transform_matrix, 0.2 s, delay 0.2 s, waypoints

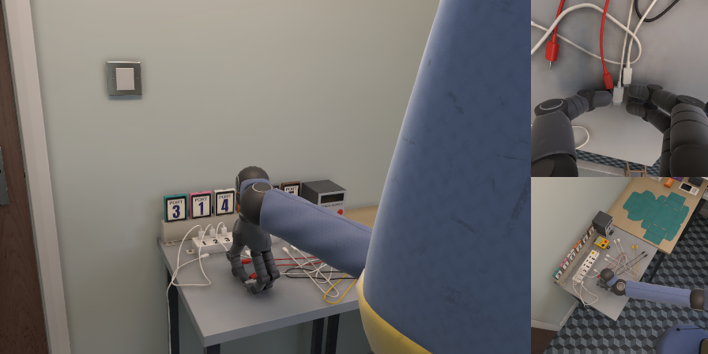R 756 -314 3, 0 0 -100, -100 6 0, 21, tips 0 -23 159, 15 21 160, -15 21 160. Base. Camera 48 349 602, 67 -67 -31, -70 -72 4
matrix: -0.058 -0.998 -0.001 0.756 -0.998 0.058 0.003 -0.314 -0.003 0.002 -1.000 0.003; gripper: 0.021; thumb: 0.000 -0.023 0.159; index: 0.015 0.021 0.160; middle: -0.015 0.021 0.160
base: 0.000 0.000 0.000

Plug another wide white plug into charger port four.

matrix: -0.065 -0.998 -0.006 0.753 -0.998 0.065 0.006 -0.336 -0.005 0.006 -1.000 0.003; thumb: 0.000 -0.022 0.160; middle: -0.015 0.021 0.161
